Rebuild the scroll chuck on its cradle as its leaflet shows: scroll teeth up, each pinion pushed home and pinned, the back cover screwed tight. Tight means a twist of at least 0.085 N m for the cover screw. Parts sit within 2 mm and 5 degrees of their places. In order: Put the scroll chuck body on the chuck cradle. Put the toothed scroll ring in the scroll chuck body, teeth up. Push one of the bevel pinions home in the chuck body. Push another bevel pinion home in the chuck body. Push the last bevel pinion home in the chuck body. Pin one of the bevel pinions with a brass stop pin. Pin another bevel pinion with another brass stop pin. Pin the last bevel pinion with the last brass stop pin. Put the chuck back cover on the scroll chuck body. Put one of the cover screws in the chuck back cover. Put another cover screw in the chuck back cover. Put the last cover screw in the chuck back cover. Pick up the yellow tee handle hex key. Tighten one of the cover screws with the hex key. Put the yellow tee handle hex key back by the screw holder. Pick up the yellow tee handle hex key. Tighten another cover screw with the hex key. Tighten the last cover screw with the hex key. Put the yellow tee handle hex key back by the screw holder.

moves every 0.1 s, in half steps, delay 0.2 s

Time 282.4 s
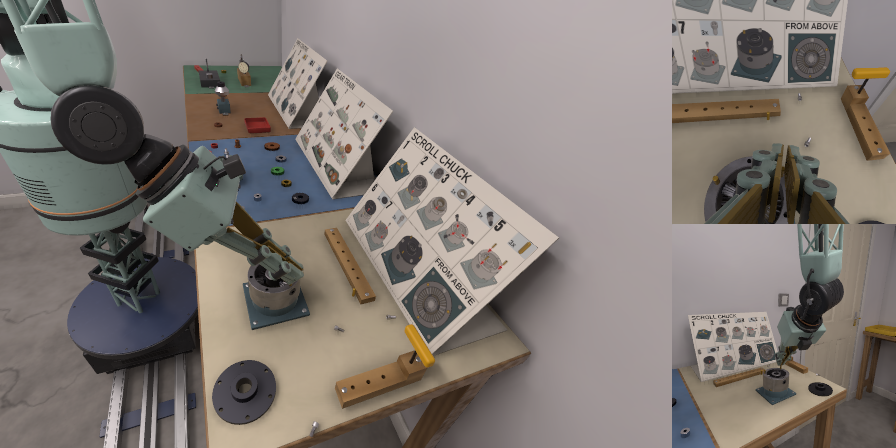C538 R487608349565576507511500401004e402435379

R500504500
R500508500
R500510500
R500510500
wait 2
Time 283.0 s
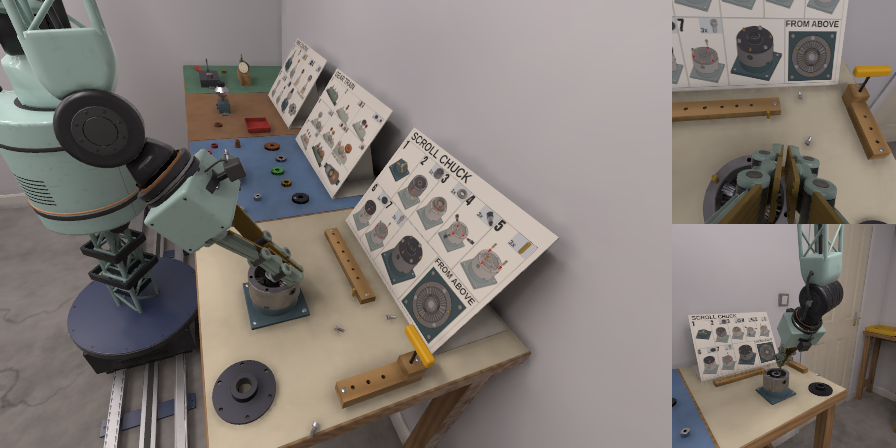C538 R487609349564576507511500401004e403436379

hold
R500502500500500500512
hold
hold
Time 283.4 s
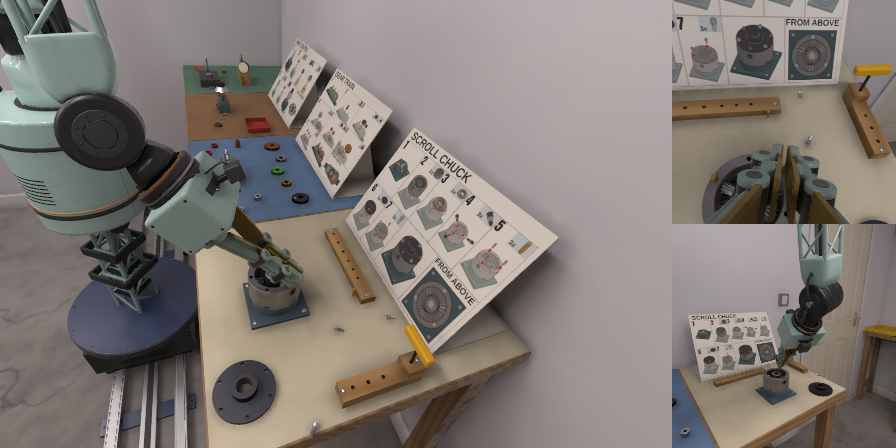C538 R487610349565576507511500401004e403436378

hold
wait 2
R500494500
R500486500
R502480501
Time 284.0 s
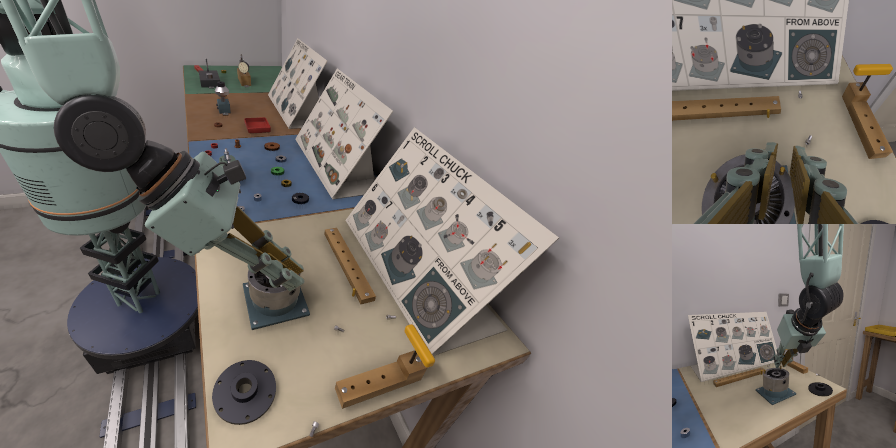C538 R487610349565576507511500401018e403437378

R506478502
R519486508500496500500
R536498516501494498504
R557518525501490498500
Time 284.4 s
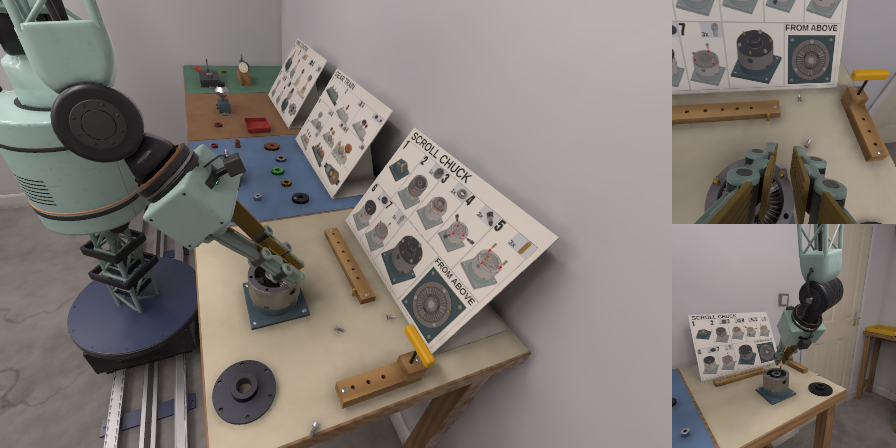C538 R487607349565576507511500401018e402434380

R572532532501488498507
R581540534501486496500
R582544535501486496500
R570540531499488494500
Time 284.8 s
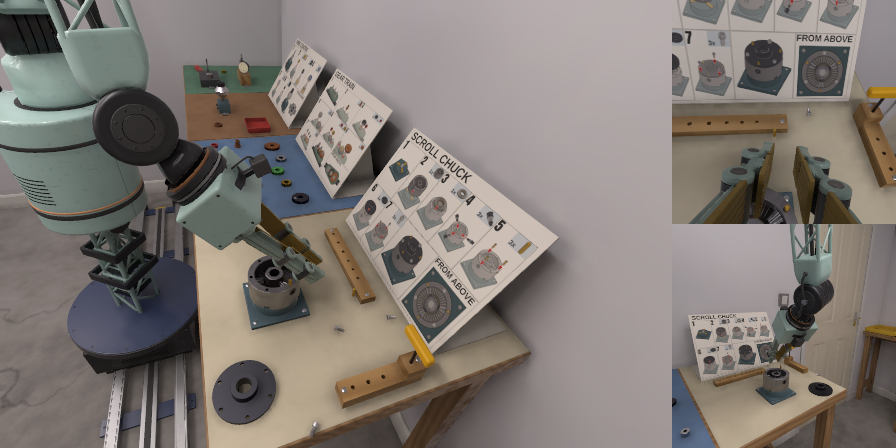C538 R498609354564576512518500402025e409438381

R557532525499492494500
R533522513500496497500
R518514507500498497500
R509506502
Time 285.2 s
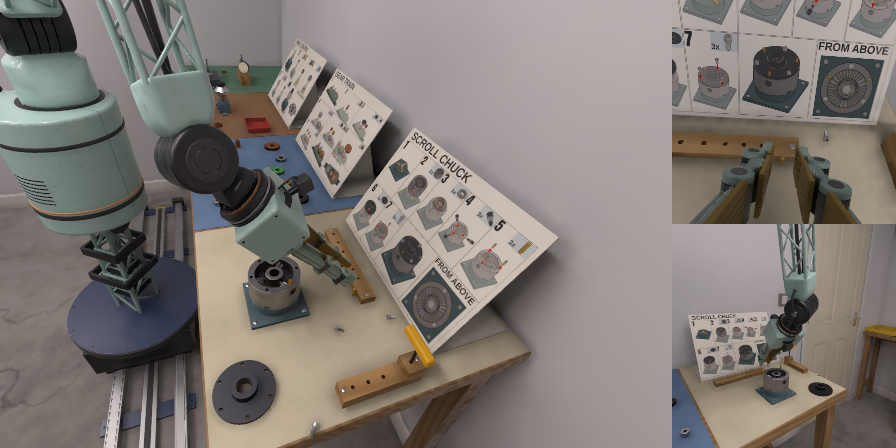C538 R513617360564575518526500404025e420449381

hold
hold
hold
R500500500500500500493
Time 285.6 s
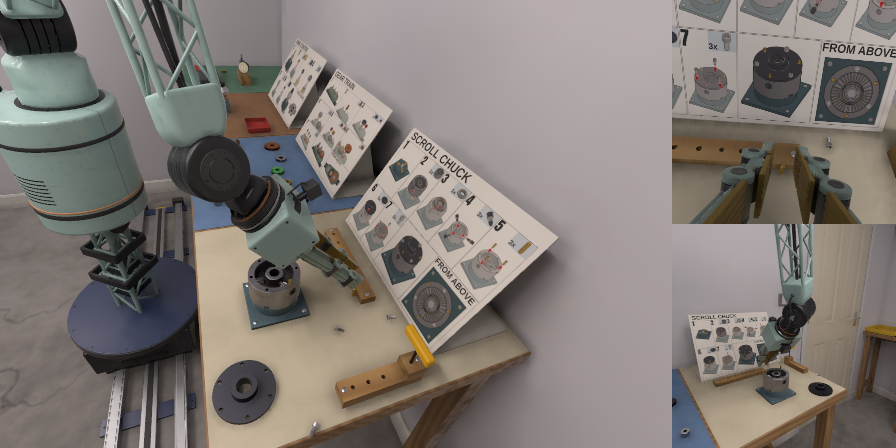C538 R515619361565574518527500404025e422451381

hold
hold
hold
R500502500
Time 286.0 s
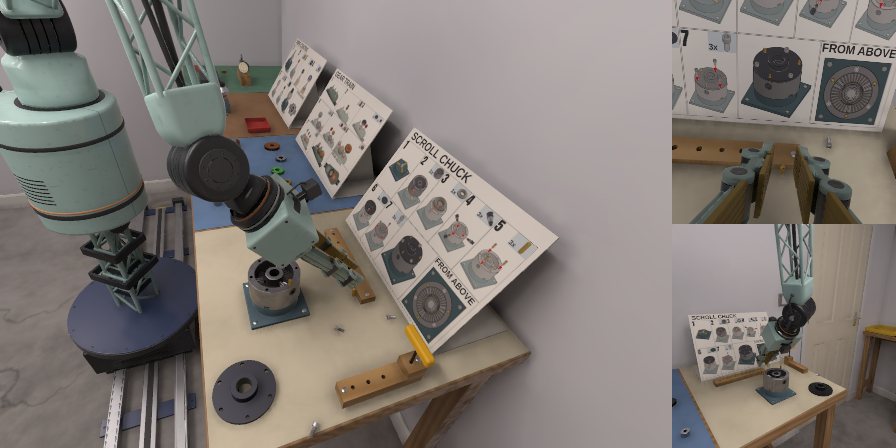C538 R515619361565574518527500404024e422451381

R504512501
R510522503
R517536504
R520540503
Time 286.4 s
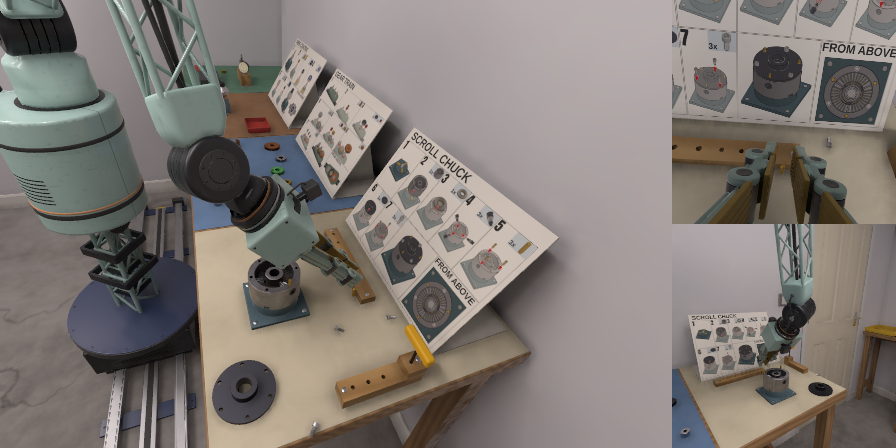C538 R515620361565574518527500404018e422452381

R516534503
R509520502
R502508501
hold
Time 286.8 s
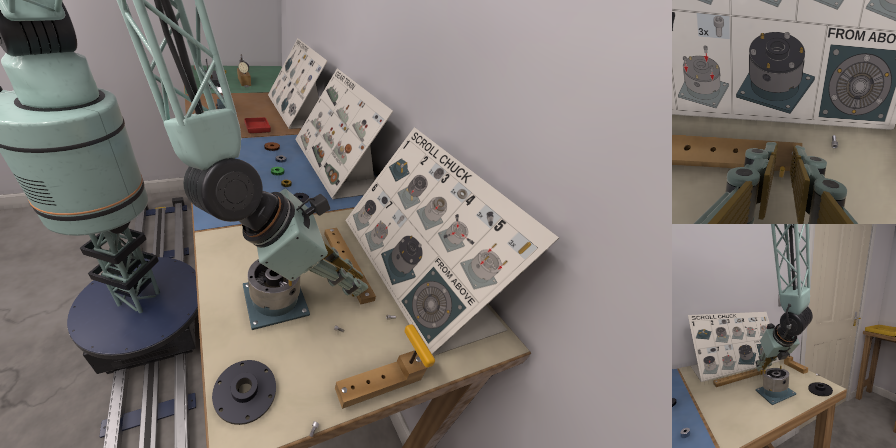C538 R519627361564574519528500404018e426458380

hold
hold
R502500501500500500482
hold
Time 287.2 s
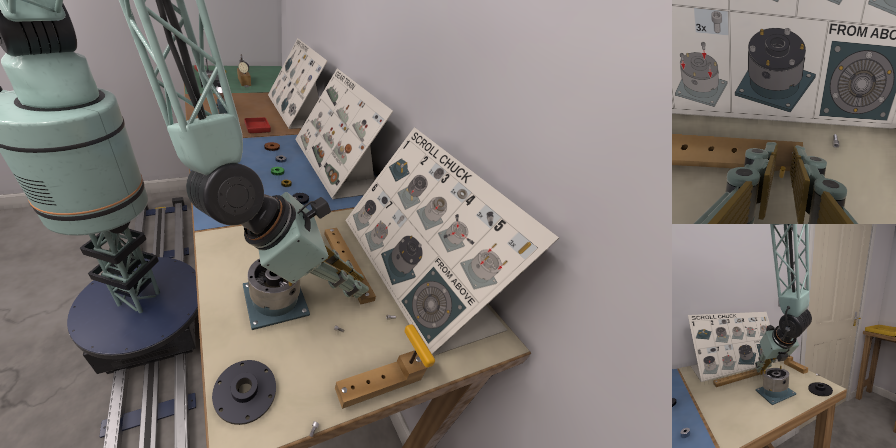C538 R519628361565574518527500404018e427459380

hold
hold
hold
hold
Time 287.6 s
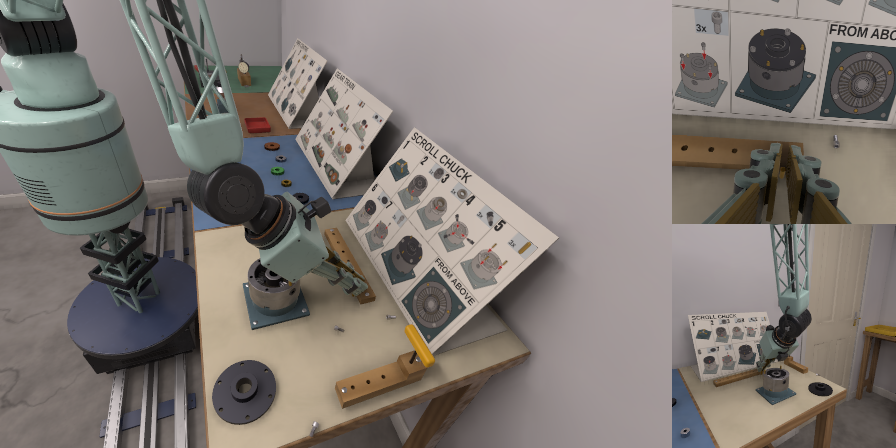C538 R520628362565574518527500404005e427459380

hold
hold
R498492499
R497484497
R490466497500502500500
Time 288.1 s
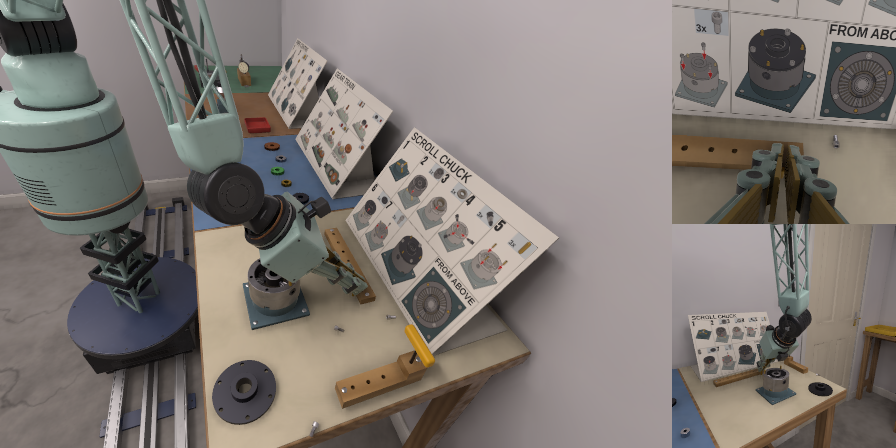C538 R520628362565574518527500404004e427459380

R481450498
R465428495500504500500
R451418491502506501500
R439418487502508501500
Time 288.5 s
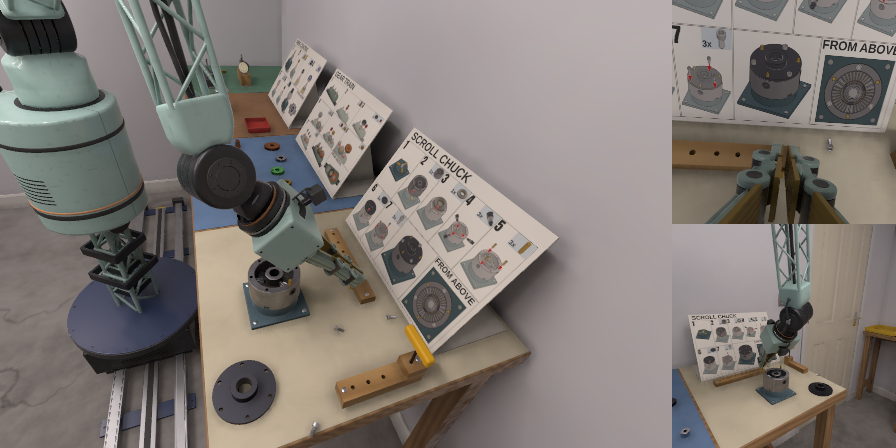C538 R517620361566574517526499403004e424453381

R427424485502508501500
R414438485502510501500
R403452481502514501500
R398470480502516501500
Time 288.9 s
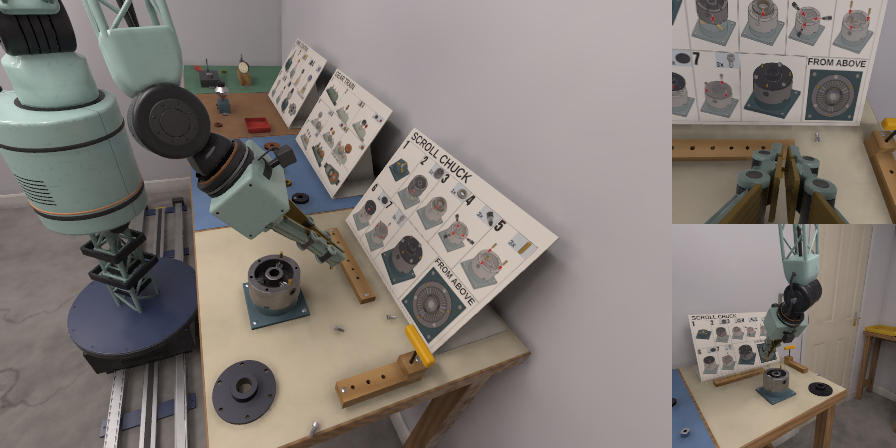C538 R503604359567573512519499402004e412438385

R397484482502516501500
R400506481502514504500
R408522483502512504500
R429536487500508503500
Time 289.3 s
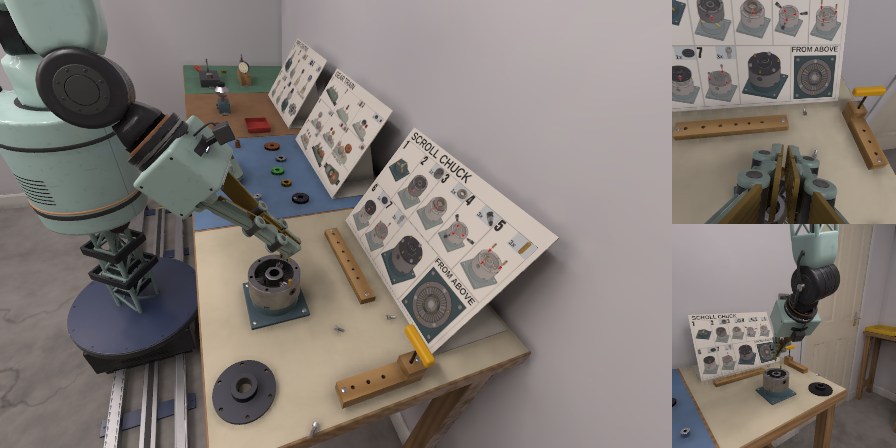C538 R482598355568573504507499400004e398427385

R449538490500506503500
R474532494
R490518497
R497508500
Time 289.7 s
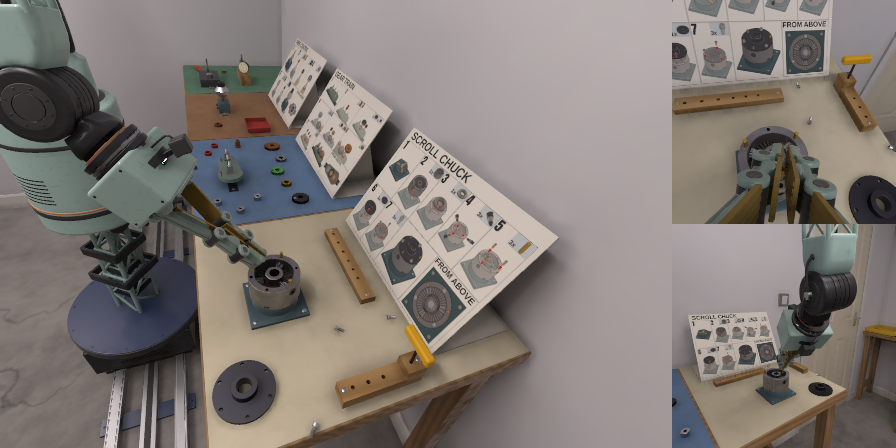C538 R469604353568573501501500400004e392428379

hold
hold
hold
R500504500
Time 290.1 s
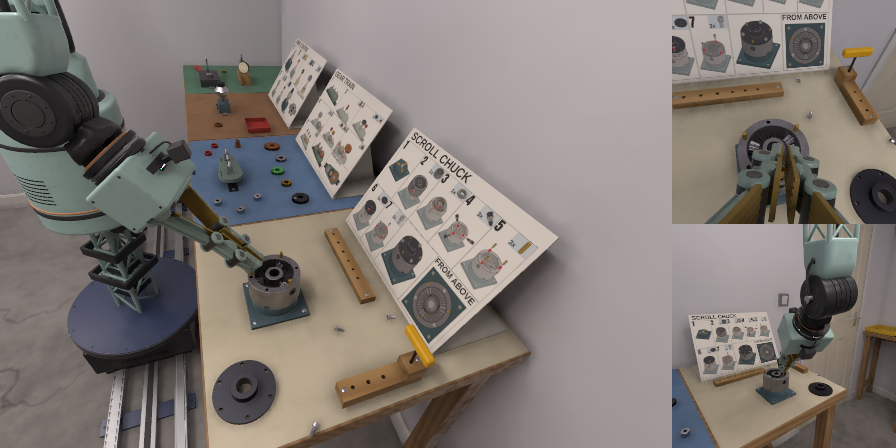C538 R468606353567574501501500400004e392430378

R500506500
R500510500
R500510500
hold
R500504500
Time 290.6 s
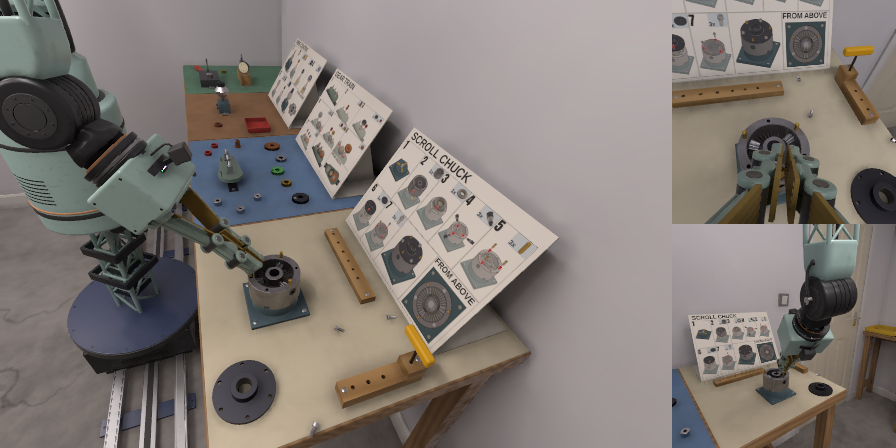C538 R468607353567574501502500400004e393430377

hold
R500500500
hold
R500502500
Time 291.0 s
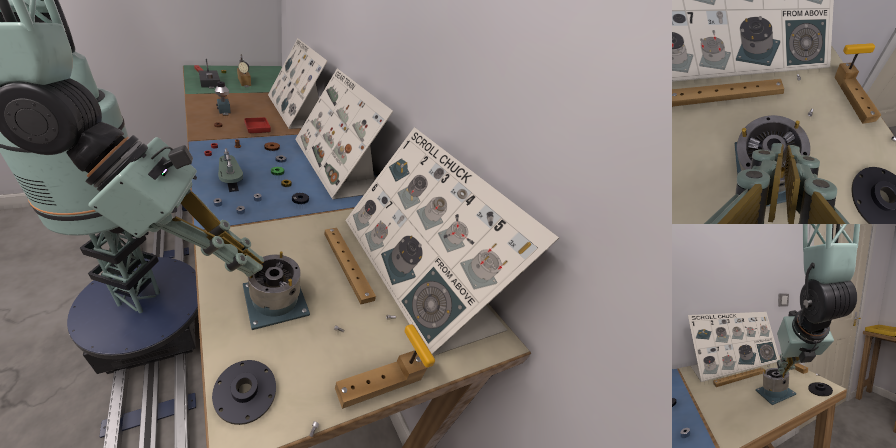C538 R468608353567574501502500400004e393431377

R500508500
R500510500
R500510500
hold
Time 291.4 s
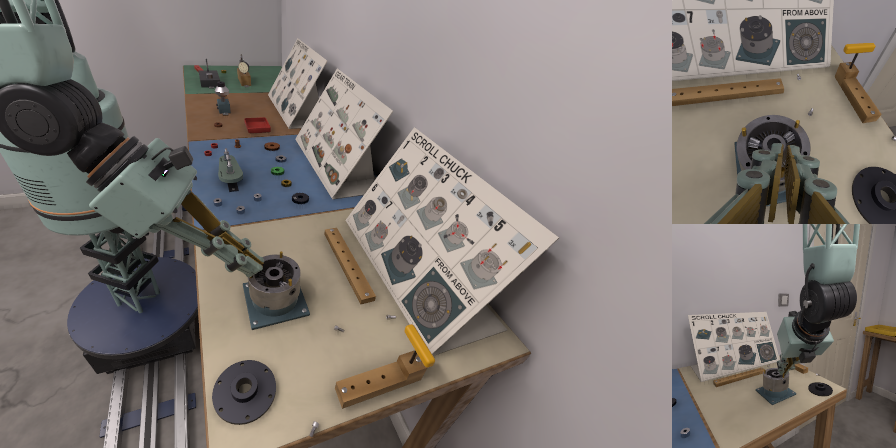C538 R468609353567574501501500400004e394432376

hold
hold
hold
R500502500500500500512
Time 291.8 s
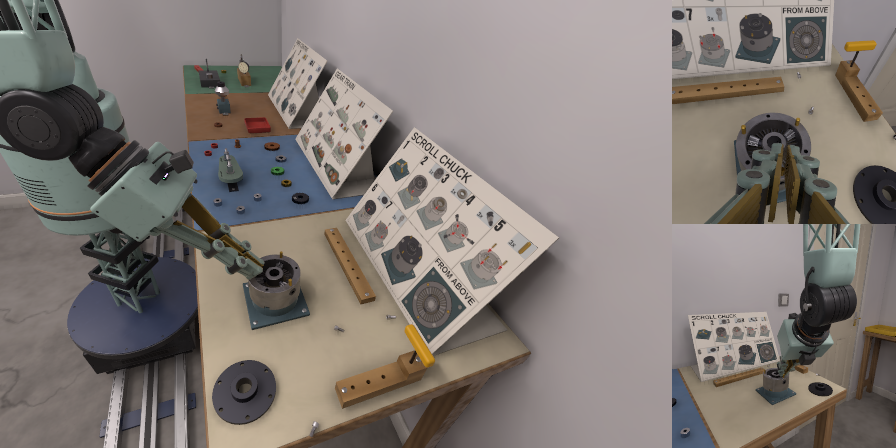C538 R468610353567574501501500400004e394433376

hold
hold
hold
hold
hold
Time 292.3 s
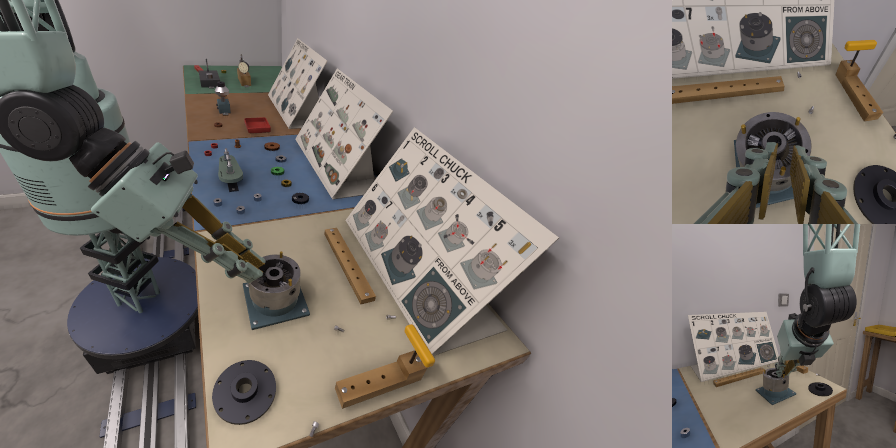C538 R468610353567574501501500400018e394433375

R500492500
R500484500
R500476497500502500500
R499472492500502500505
R500470474500506500500
R499472453500510500518
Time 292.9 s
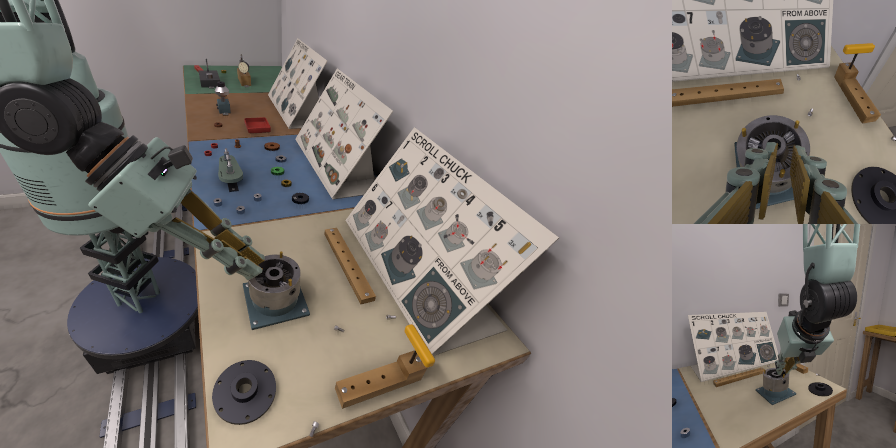C538 R468607352567574501501500400018e393431377

R501486429500516500500
R500498410500520500518
R500516400500522500500
R499530399500522500515
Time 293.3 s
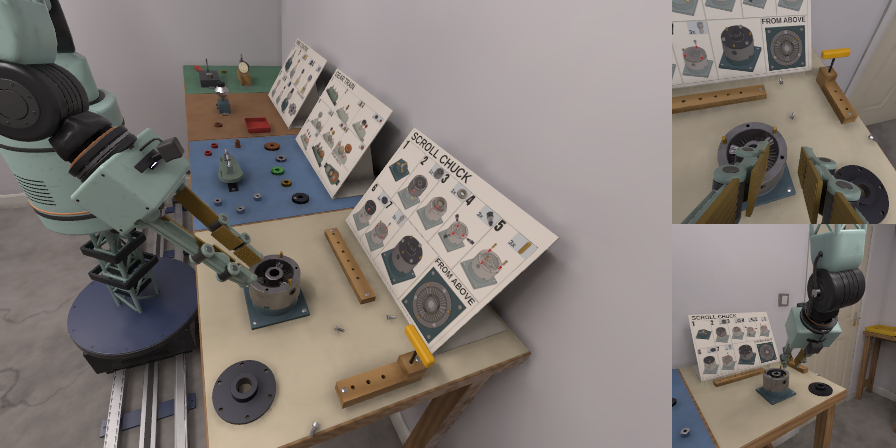C538 R468602344567574496494500400036e389428378

R499546405497522500500
R500556413497522500500
R502558430497518500500
R504554447496514499500
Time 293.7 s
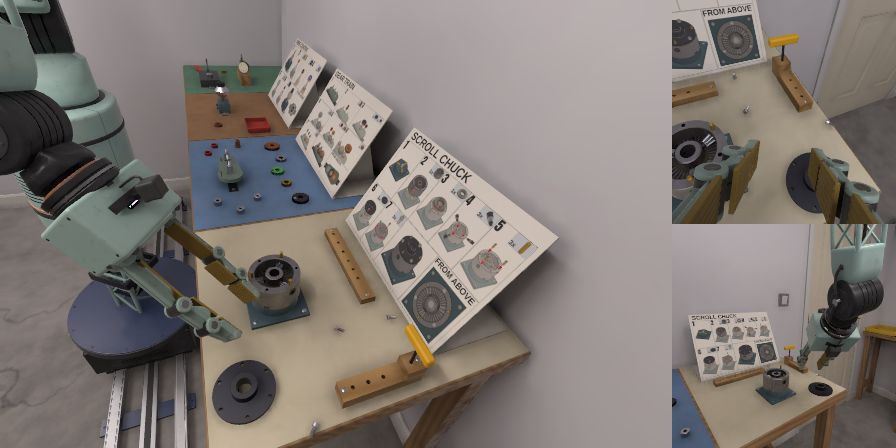C538 R468608324566574488481502402060e389435370

R504538470496510499500
R504524485
R501510496
hold
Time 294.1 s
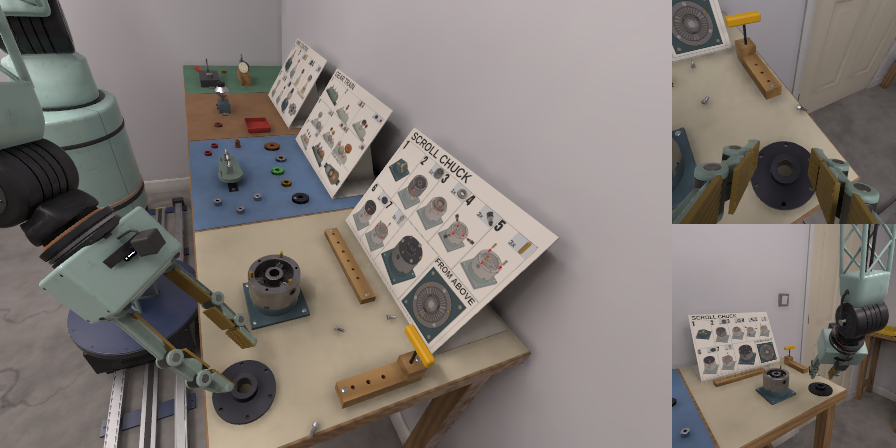C538 R468618312565574482472501404060e392445362

R500502500499502502500
hold
hold
R503506500
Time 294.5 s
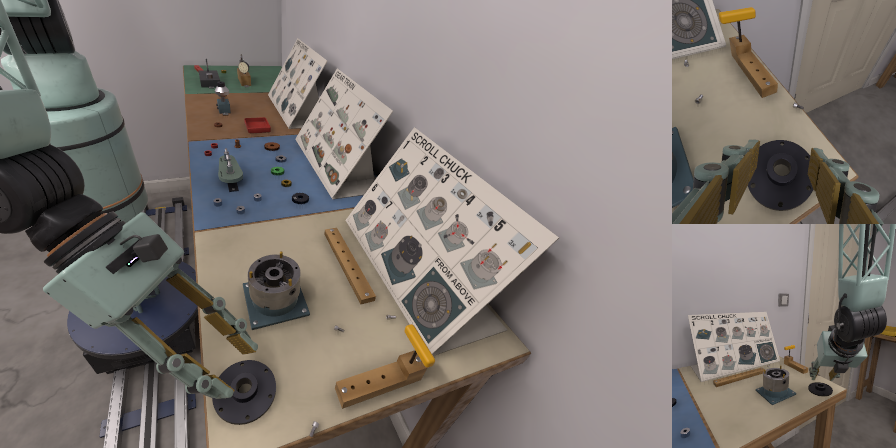C538 R468620312564574480471500404060e393446362

R506514499
R510528498
R512536494
R512538494
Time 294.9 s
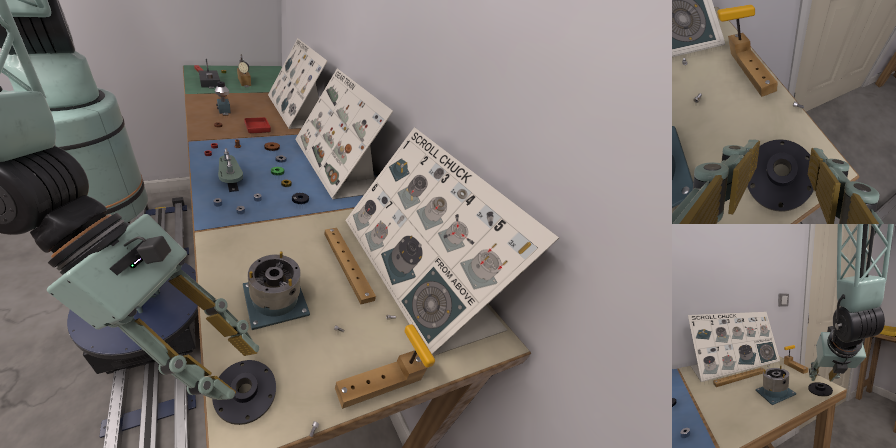C538 R469621311564575480471500404060e394447362

R511532496
R507520498
R504512498
hold
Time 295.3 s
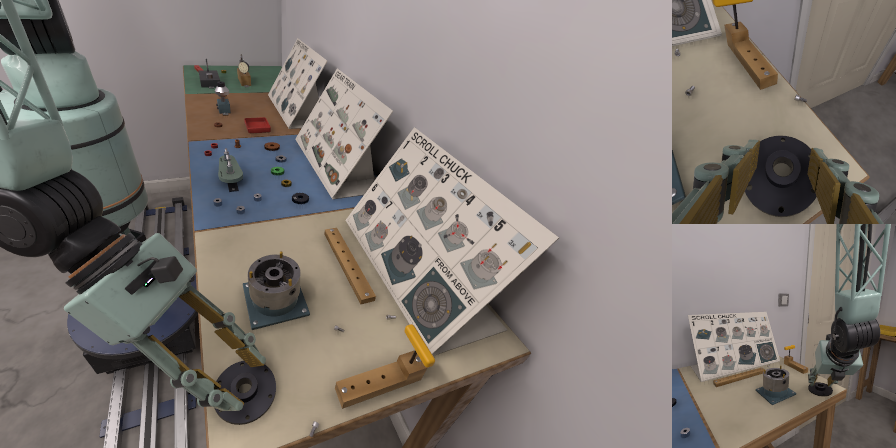C538 R471628310564574481471500404060e397453358

hold
hold
R500500500500500500460
R500500500500500500460
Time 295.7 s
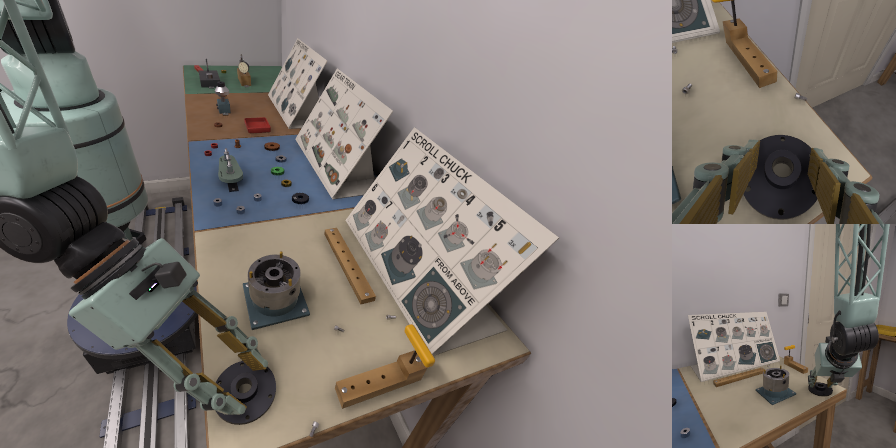C538 R472630310564574480470500404060e398455358

R500500500500500500460
R500500500500500500460
R500500500500500500460
R500500500500500500490
R500500500500500500490
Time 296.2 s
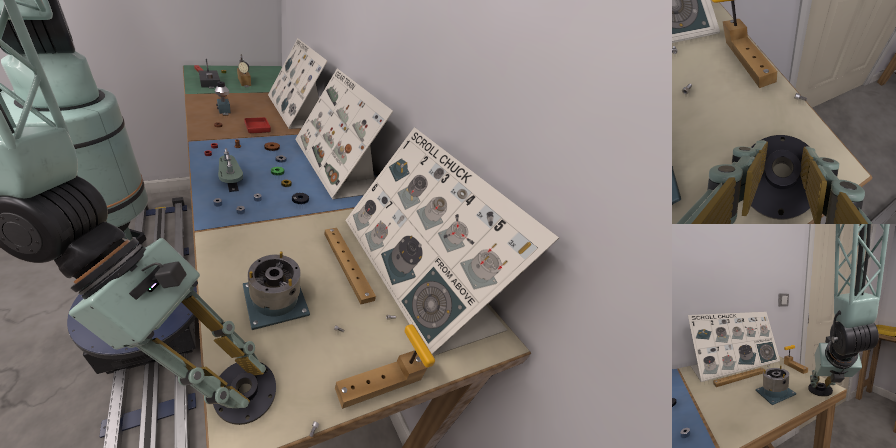C538 R472630310564574480470500404041e398455358

R500500500500500500490
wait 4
R500494500
R500484503
R501464508500498500500
R501446518500494500500
R502424530500490500500
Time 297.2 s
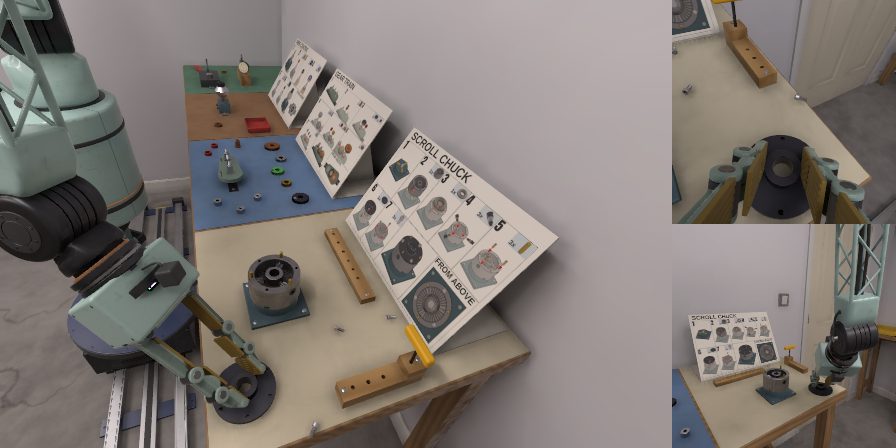C538 R472629310564574480470500404041e398454358

R505412542500488500500
R505408555500482500500
R507416565501476498500
R510428574501470498500
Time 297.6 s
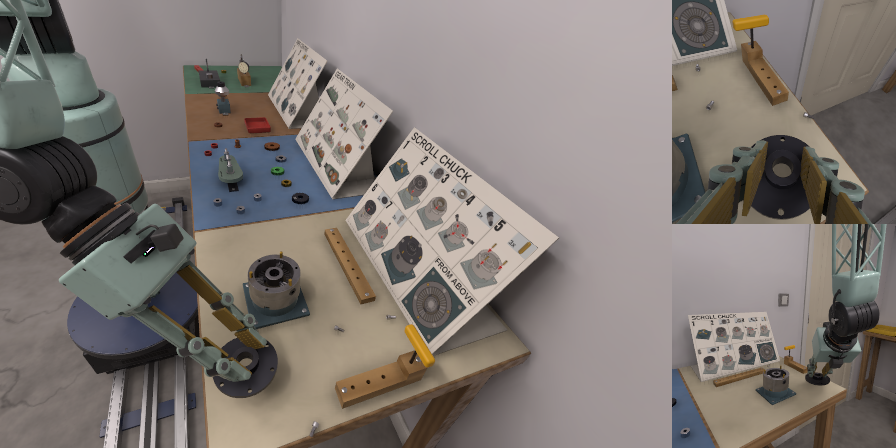C538 R472615316564575483475500403041e394442366

R511442583501464498500
R511456588501462498500
R510468590504462498500
R511490588504464498500
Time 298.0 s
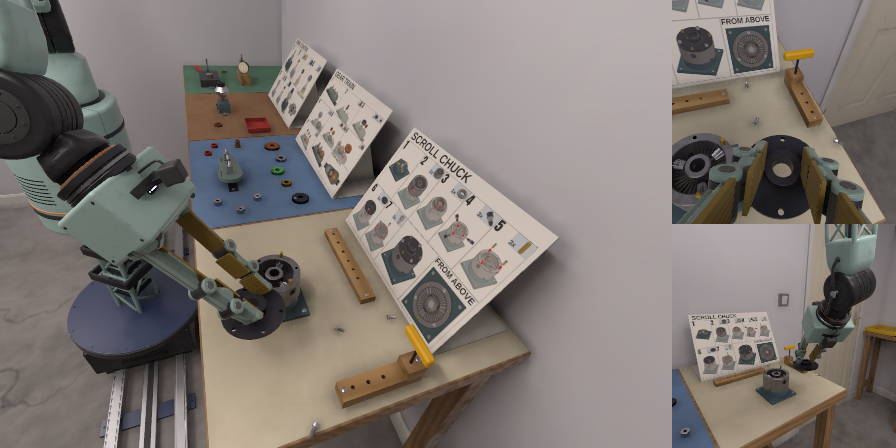C538 R474600331566575495494499400041e390430376

R511510586503466500500
R511526570501474498500
R507532552501482498500
R502526530503490500500
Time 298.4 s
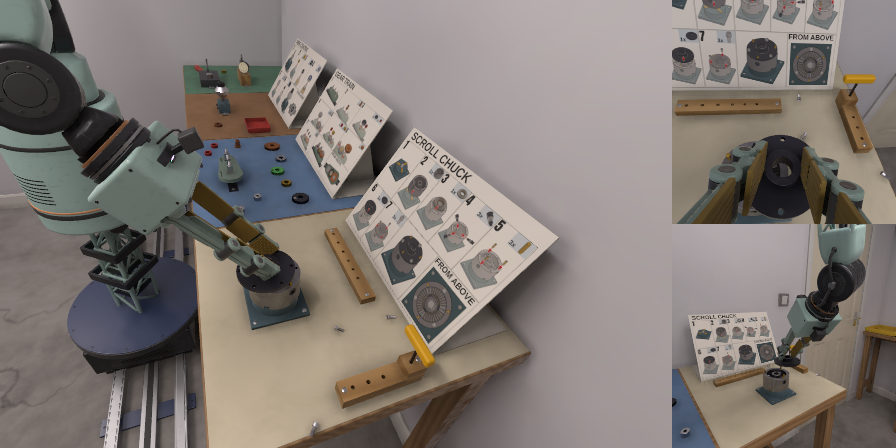C538 R477598348565575511518499402041e391428380

R500518516503494500500
hold
hold
hold
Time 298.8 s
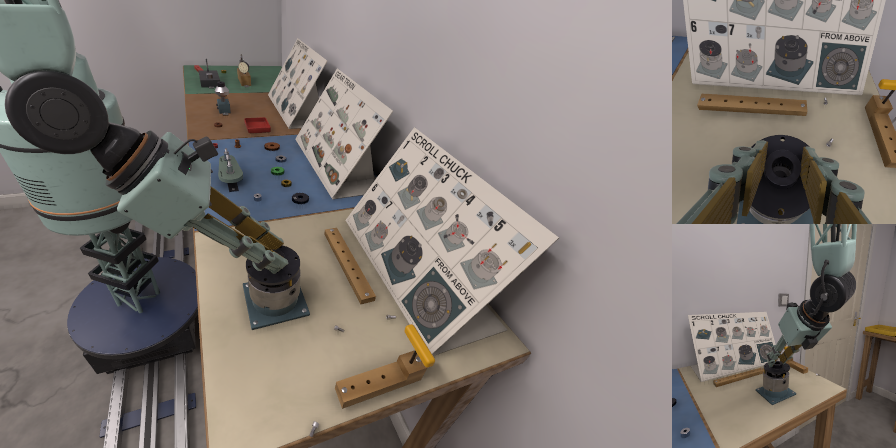C538 R478603356564575518526500404041e395432378

R500500500
R500502500
R500502500
R500502500
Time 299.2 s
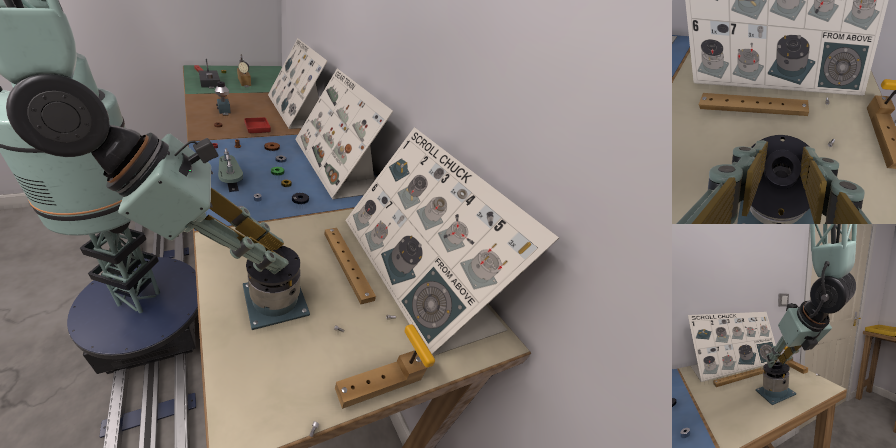C538 R478604356564574518527500404041e395432377

R500504500
R500506500
R497504500
hold
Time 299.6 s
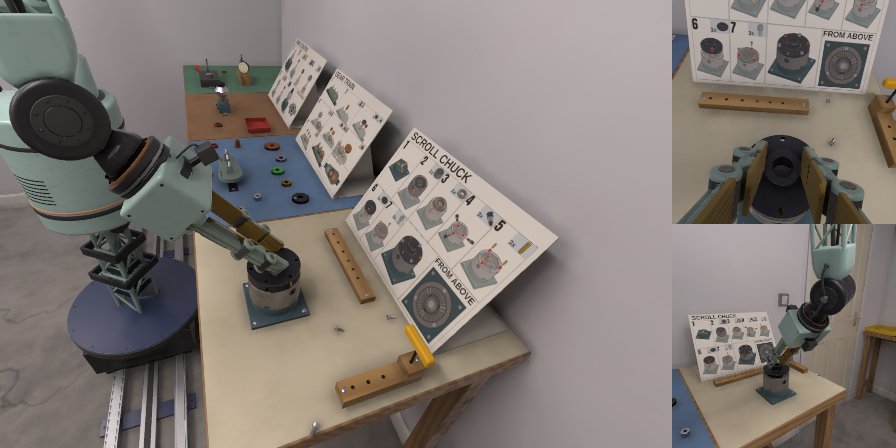C538 R478605356564574518527500404041e396433377

hold
R500498500
hold
R500502500
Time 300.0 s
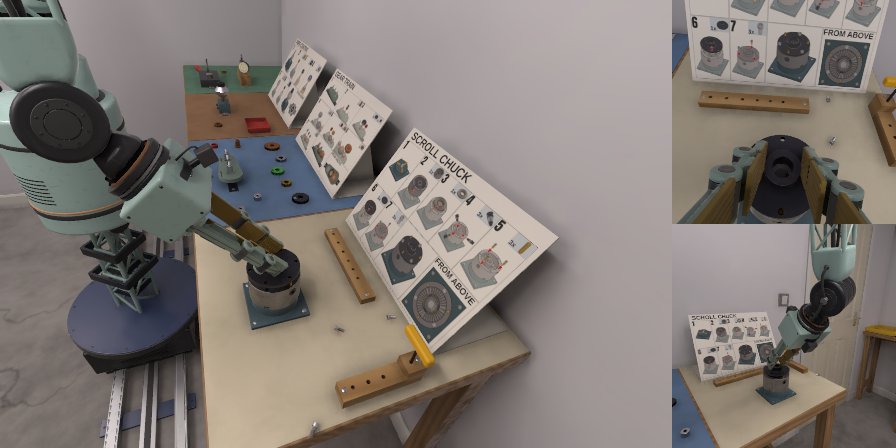C538 R478606356564574518527500404041e396433377

R500504500
R500508500
R497512500
R497510500
